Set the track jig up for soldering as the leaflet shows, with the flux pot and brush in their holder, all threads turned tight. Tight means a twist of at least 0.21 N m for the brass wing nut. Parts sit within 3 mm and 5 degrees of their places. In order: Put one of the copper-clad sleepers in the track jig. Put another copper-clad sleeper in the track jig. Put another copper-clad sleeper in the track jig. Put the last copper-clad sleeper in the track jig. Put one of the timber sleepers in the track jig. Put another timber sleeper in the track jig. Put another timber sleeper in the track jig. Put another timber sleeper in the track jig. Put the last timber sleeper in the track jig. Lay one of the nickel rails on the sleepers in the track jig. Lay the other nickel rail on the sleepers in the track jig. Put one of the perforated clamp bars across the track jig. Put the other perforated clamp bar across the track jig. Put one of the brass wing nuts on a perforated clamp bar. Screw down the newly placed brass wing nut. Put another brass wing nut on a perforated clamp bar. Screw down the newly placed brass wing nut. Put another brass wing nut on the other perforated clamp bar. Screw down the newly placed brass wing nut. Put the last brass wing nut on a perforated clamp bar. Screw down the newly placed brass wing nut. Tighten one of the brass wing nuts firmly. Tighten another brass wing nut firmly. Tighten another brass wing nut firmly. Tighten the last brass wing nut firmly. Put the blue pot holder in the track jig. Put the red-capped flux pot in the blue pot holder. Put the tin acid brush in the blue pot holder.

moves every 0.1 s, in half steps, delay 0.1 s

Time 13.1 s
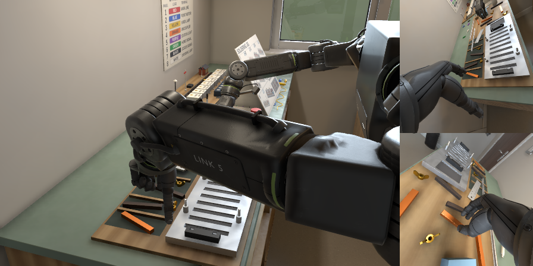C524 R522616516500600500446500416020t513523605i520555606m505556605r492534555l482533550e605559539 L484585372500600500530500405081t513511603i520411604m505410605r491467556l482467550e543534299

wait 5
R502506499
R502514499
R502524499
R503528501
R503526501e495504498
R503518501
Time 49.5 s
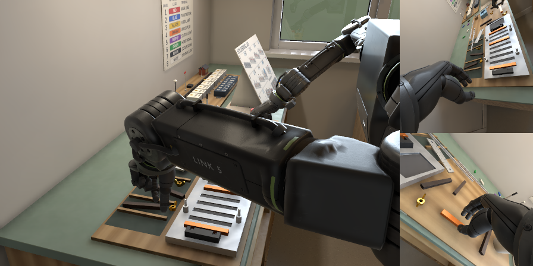C524 R550616511500600500403500525019t512524604i520555605m505556605r492534555l482533550e633541540 L484585372500600500530500405019t513476604i520445605m506445605r492467555l482467550e543535299

R502522499
R502528499
R502526499
R502518499
R502510499
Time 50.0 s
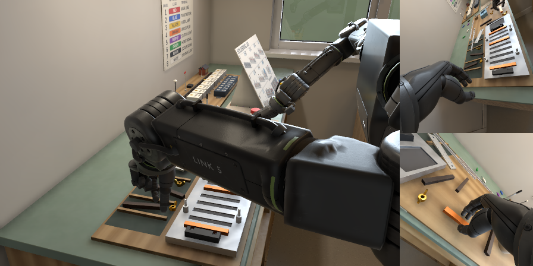C524 R550621511500600500403500525019t512524604i520555605m505556605r492534555l482533550e631543540 L484585372500600500530500405019t513476604i520445605m506445605r492467555l482467550e543535299

hold
hold
Rt500502500i500498500m500498500
Rt500504500i500495500m500495500
hold
Rt500503500i500495500m500495500
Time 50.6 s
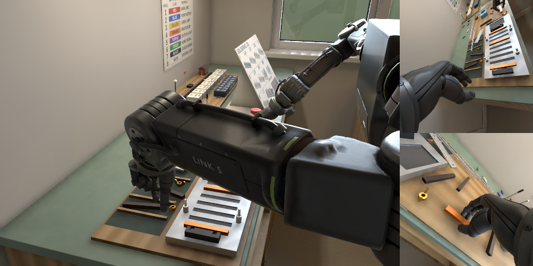C524 R550622511500600500403500525016t513525604i520553605m505554605r492534555l482533550e631544540 L484585372500600500530500405019t513476604i520445605m506445605r492467555l482467550e543535299

Rt500503500i500496500m500496500
Rt500503500
Rt500503499i499499499m500499499
Rt501507497i499497498m500497498r500500498l501500499
Rt501511496i499495498m499495497l501500498
